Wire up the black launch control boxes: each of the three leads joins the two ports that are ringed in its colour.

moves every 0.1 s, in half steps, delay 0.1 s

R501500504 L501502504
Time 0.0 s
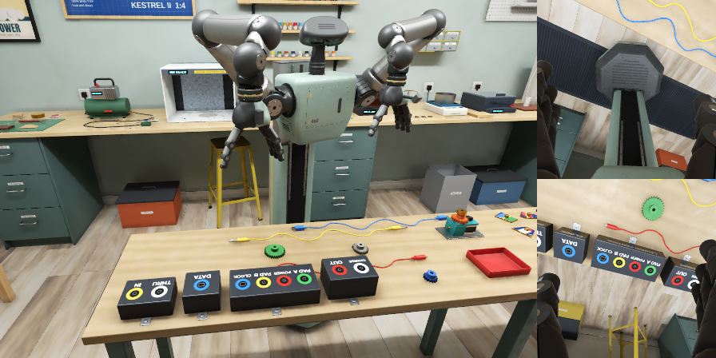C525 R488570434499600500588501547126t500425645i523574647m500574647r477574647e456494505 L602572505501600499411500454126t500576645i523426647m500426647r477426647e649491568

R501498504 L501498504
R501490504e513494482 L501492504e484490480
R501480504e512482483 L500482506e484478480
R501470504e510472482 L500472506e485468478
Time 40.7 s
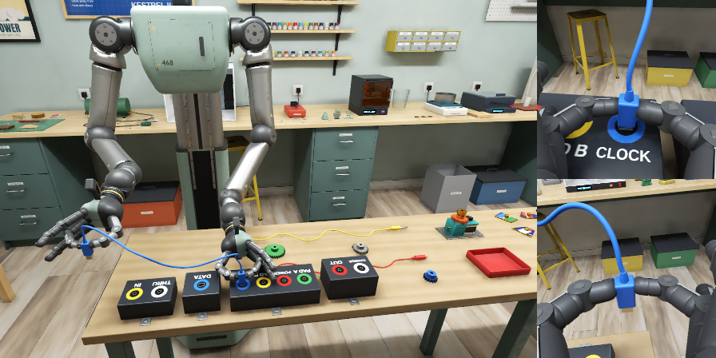C525 R398602383505519402400499495011t500483628i523578645m500512631r477577646e347583517 L482638397519519404402508482011t500517628i523423645m500488631r477422645e494585529

L501502501
L503502503
L503502506
L501502510
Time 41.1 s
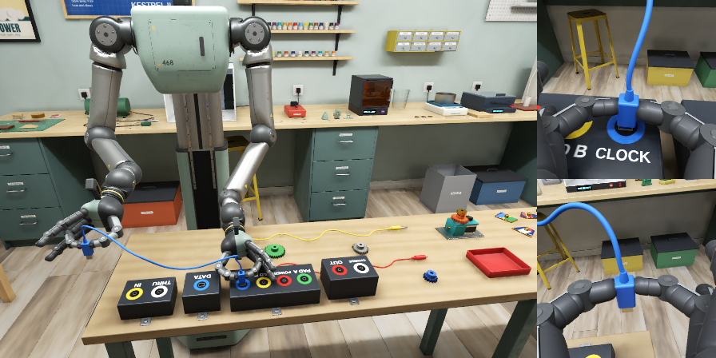C525 R398602383505519402400499495011t500483628i523578645m500512631r477577646e348583517 L482638397520519404402508482011t500516628i523423645m500488631r477422645e493585529

L500502508
L498502507
L498502504e491492467
L500504503
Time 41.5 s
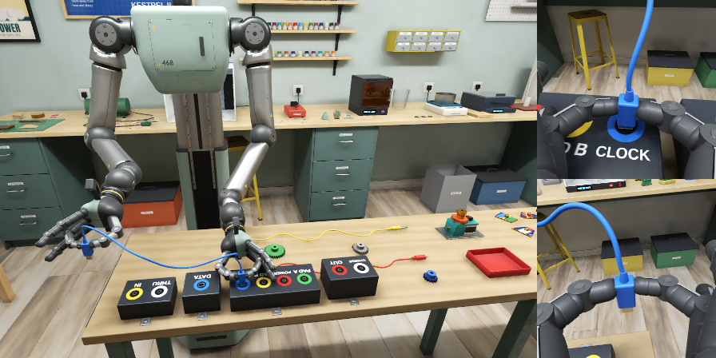C525 R398602383505519402400499495011t500483628i523578645m500512631r477577646e347583517 L482638397520519404402509482011t500516628i523423645m500488631r477422645e493585529

hold
hold
L503500503t500486491m500524484
Lt500495497m500509495
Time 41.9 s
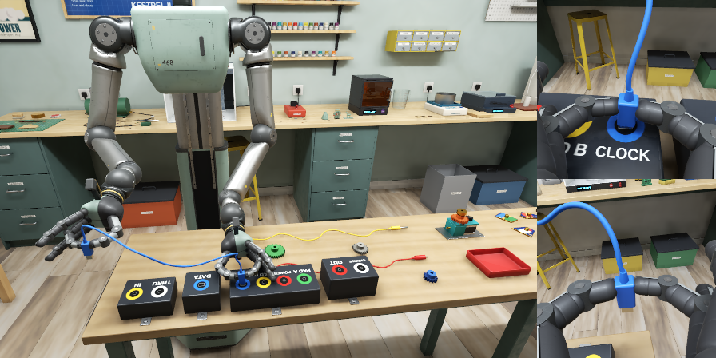C525 R398602383505519402400499495011t500483628i523578645m500512631r477577646e348583517 L482638397520519404402509482011t500516628i523423645m500488631r477422645e494585528

L500498503t500501500m500501500
Lm500499500
L503490503498504504500t500501500
L506482503498508510500t500501500m500499500
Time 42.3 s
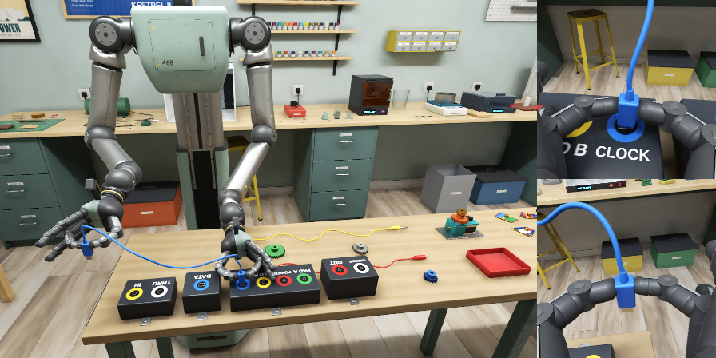C525 R398602383505519402400499495011t500483628i523578645m500512631r477577646e348583517 L481638397519519404402508482014t500518628i523423645m500486632r477422645e494585529

L508478503498508513500t500503499m500498499
L506480503498508510500m500498499
L503486503500506506500t500503499
Lt500500501i500490495m500498500r500491495
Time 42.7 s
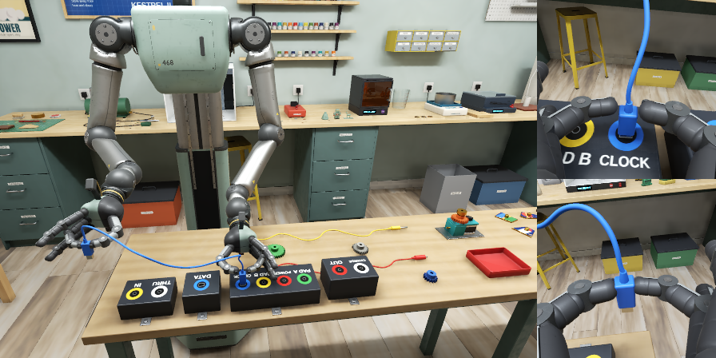C525 R398602383505519402400499495011t500483628i523578645m500512631r477577646e347583517 L483633397512520403401501488018t500520628i523423645m500484631r477422645e501585532

L500500503t500498501i500483491r500486492
Li500483491r500486492
Lt500498501i500483488m500503499r500482487
L503500500t500495500i500489491m500506499
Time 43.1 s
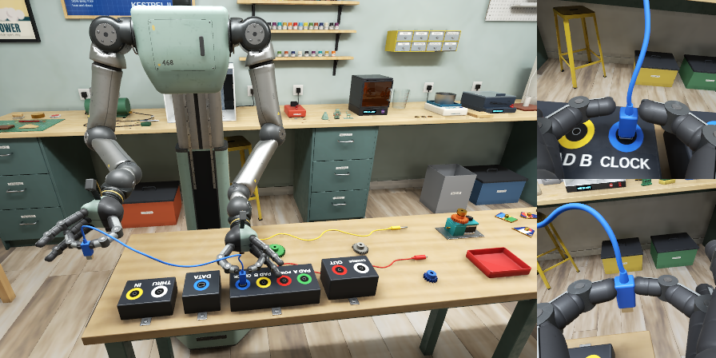C525 R398602383505519402400499495011t500483628i523578645m500512631r477577646e347583517 L483633397511520403401500488018t500519628i523406637m500483631r477409638e502584532

L503502500t500495500
Lm500505500r500496497
Lt500497500m500505500
L501500501t500497500m500505500
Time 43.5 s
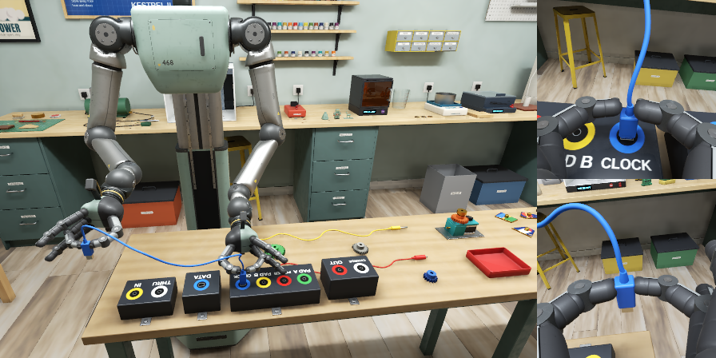C525 R398602383505519402400499495011t500483628i523578645m500512631r477577646e347583517 L483633397511520403401500488008t500515629i523398629m500489631r477398629e502584532

Lt500496500m500505500
Lt500496500m500505500
L501502504t500495500m500500499
L501510507t500498499m500503498
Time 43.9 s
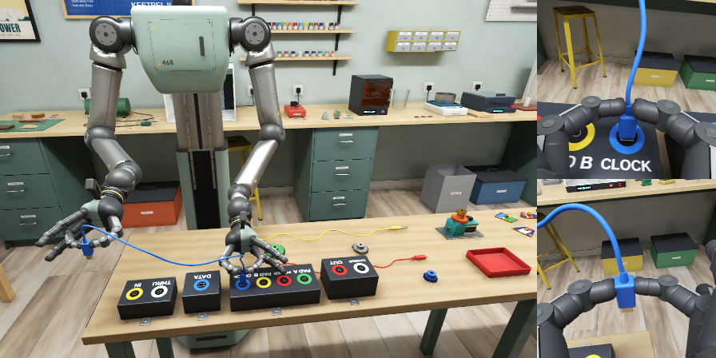C525 R398602383505519402400499495011t500483628i523578645m500512631r477577646e347583517 L483633397511520403401500488003t500513630i523398629m500493632r477398629e502584532

L500518508t500496497i500504503m500508495r500503503
L500526508500500500500t500495496i500506505m500511494r500505505
L501532510t500494496i500506505m500511494r500506505
L503528509i500506505r500506505
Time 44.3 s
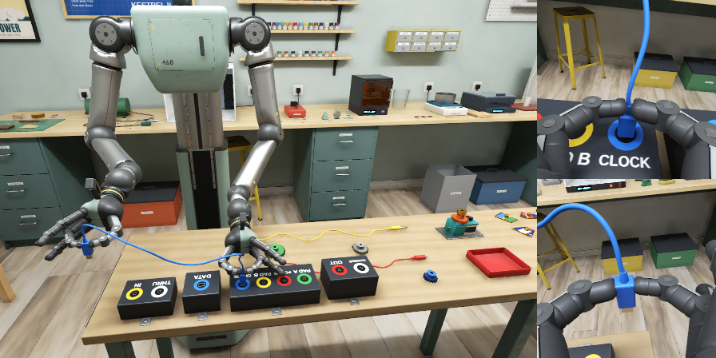C525 R397602383505519402400499495011t500483628i523578645m500512631r477577646e348583517 L482635397511519402401499488001t500513629i523401632m500494631r477400632e501584531

Li500506505r500506505
L503514509i500507505r500507505
L504504507i500507504
Li500507504r500506504
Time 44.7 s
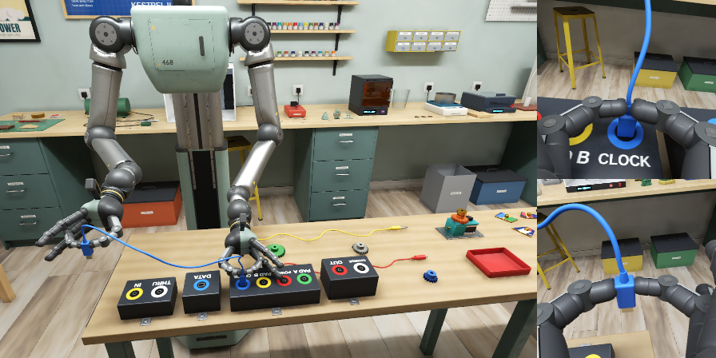C525 R397602383505519402400499495011t500483628i523578645m500512631r477577646e348583517 L482635397511519403401499488001t500513629i523409638m500494631r477408638e500585531

Li500507504r500506504
L503504509i500507504r500506503
Li500507504r500504502
L503502506i500506503
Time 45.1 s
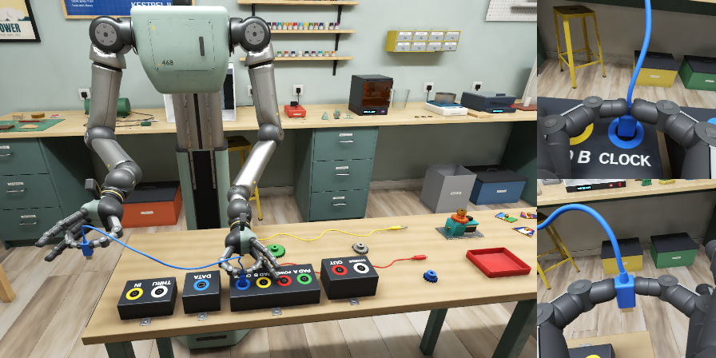C525 R398602383505519402400499495011t500483628i523578645m500512631r477577646e348583517 L482635397511520403401499488001t500513629i523417643m500494631r477415642e501585532

L501498504r500504502
L501494504
hold
hold
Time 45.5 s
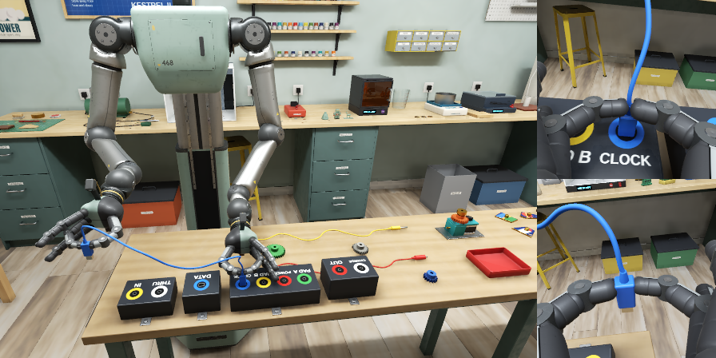C525 R398602383505519402400499495011t500483628i523578645m500512631r477577646e347583517 L482635397511520403401500488001t500513629i523421645m500494631r477419644e501585532

L501498504r500502500
L500500503t500497497i500494497m500504496r500495497
Lt500502499i500485491m500495499r500486492
L501498507t500506501i500482489m500489500r500482489
L499492523t500507501m500489500
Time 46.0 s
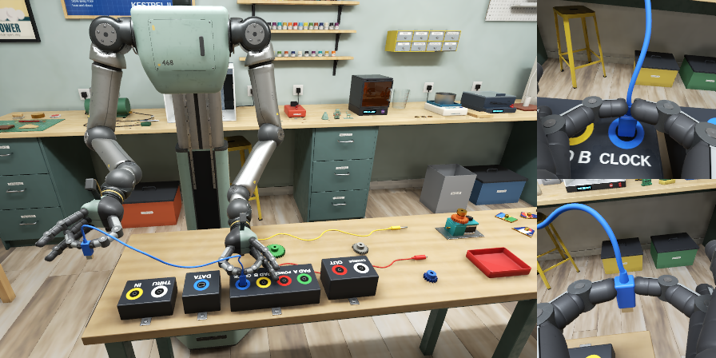C525 R398602383505519402400499495011t500483628i523578645m500512631r477577646e347583517 L482635397512520403401500488002t500513629i523416642m500493630r477415642e501585532

L497484538i500489492r500489491e512500507
L496464551499500499500t500503500i500492494e522500521
L498446557496500498500r500495496e527498529
L500428558496500498500e530494535
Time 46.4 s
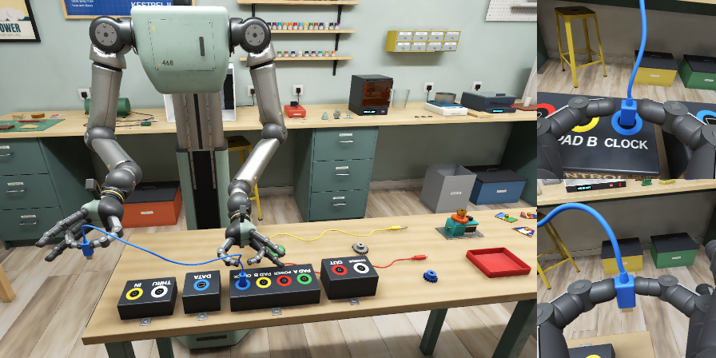C525 R398602383505519402400499495011t500483628i523578645m500512631r477577646e347583517 L482631404512520403401500488019t500519629i523400631m500483630r477400631e505585539

L507418560496498498500e534492536
L516416564e543488540
L522424564500500500500e546484537
L522440553501500501500e540482525
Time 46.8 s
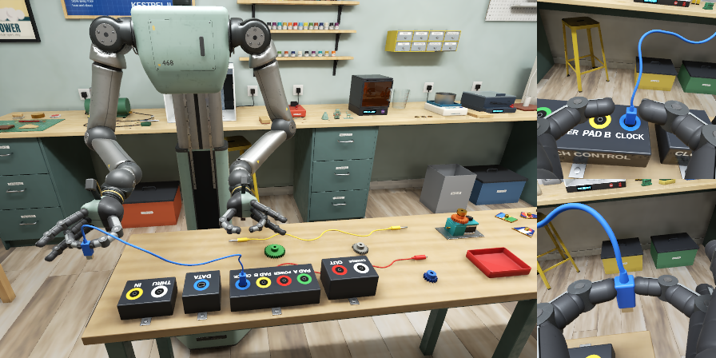C525 R398602383505519402400499495011t500483628i523578645m500512631r477577646e347583517 L483614417512518402401500487020t500520629i523397629m500482630r477397629e515582552

L517460539501502501500
L509480522
hold
L499500501500500500500
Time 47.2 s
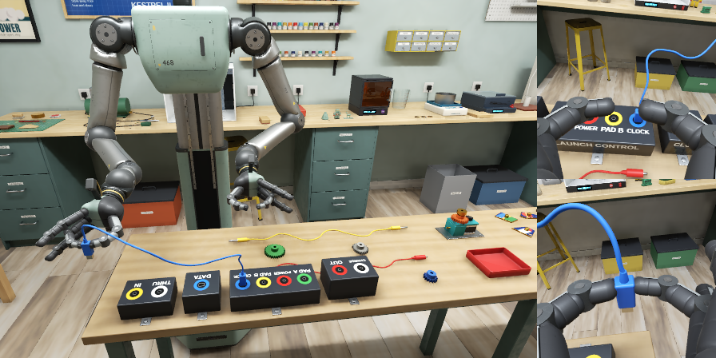C525 R398602383505519402400499495011t500483628i523578645m500512631r477577646e348583517 L487604426511520403401500488020t500520629i523397629m500482630r477397629e523578559

hold
hold
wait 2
R500500503 L498502504
L498504504
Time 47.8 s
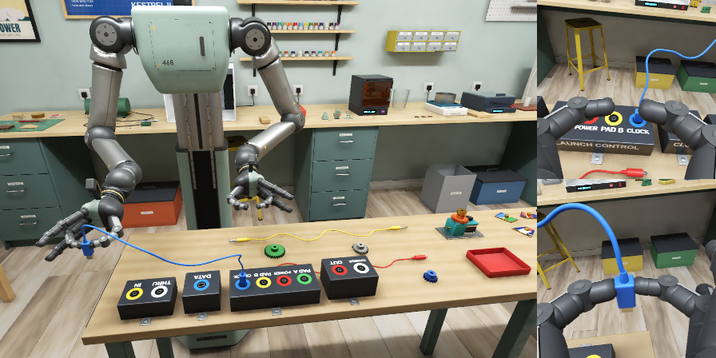C525 R398602383505519402400499495011t500483628i523578645m500512631r477577646e348583517 L487604425511520403401500488020t500520629i523397629m500482630r477397629e523578559

hold
hold
hold
B500503500
B500514500
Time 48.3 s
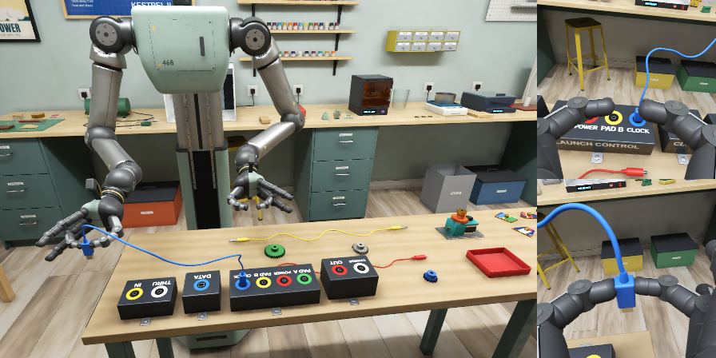C525 R398602383505519402400499495011t500483628i523578645m500512631r477577646e348583517 L487604426511520403401500488020t500520629i523397629m500482630r477397629e523578559

B500528500
B500541501
B500551502
B501559502
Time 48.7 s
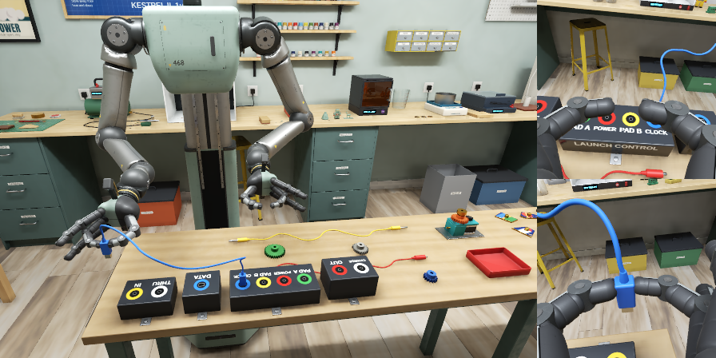C525 R411602384505519402400499495011t500483628i523578645m500512631r477577646e358583518 L500604427512520403401500488020t500520629i523397629m500482630r477397629e533578560

B501560501
L496500501 B501558501
B500551501
B500540501
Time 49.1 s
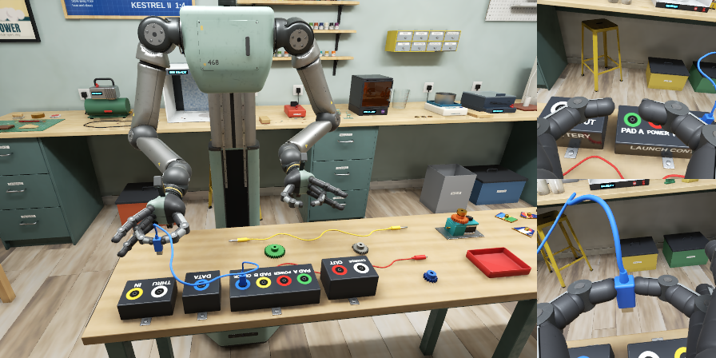C525 R438602387505519402400499494011t500483628i523578645m500512631r477577646e384583520 L528605430512520403401499488020t500520629i523397629m500482630r477397629e559578563

B500528501
B500514500
hold
hold
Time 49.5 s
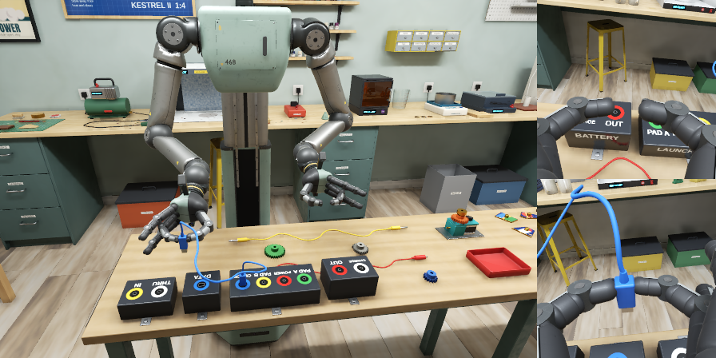C525 R449602388505519402400499494011t500483628i523577645m500512631r477577646e397583522 L538604431512520403401499488020t500520629i523397629m500482630r477397629e572578565

hold
hold
hold
hold
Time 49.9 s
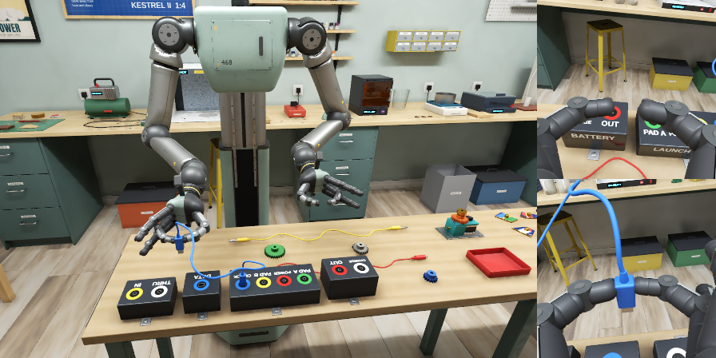C525 R447602388505519402400499494011t500483628i523578645m500512631r477577646e396583522 L536604431512520403401500488020t500520629i523397629m500482630r477397629e571578565

hold
hold
R497500503 L497500503
hold
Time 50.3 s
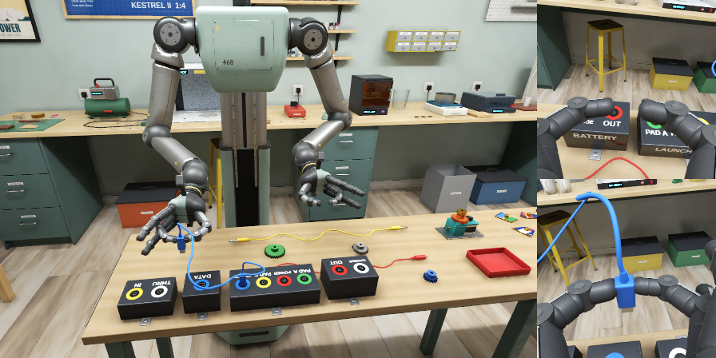C525 R448602388505519402400499494011t500483628i523577645m500512631r477577646e397583522 L537604431512520403401500488020t500520629i523397629m500482630r477397629e572578565

L500500503
hold
hold
hold
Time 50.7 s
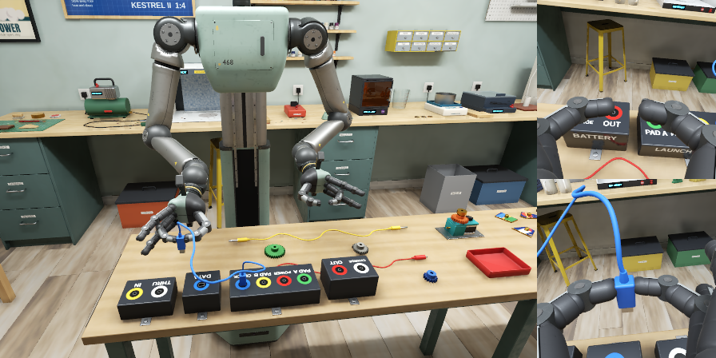C525 R448602388505519402400499494011t500483628i523577645m500512631r477577646e397583522 L537604431512520403401500488020t500520629i523397629m500482630r477397629e572578565

hold
R508518512503502500500
R519540520506502500500
R532566525501500501500
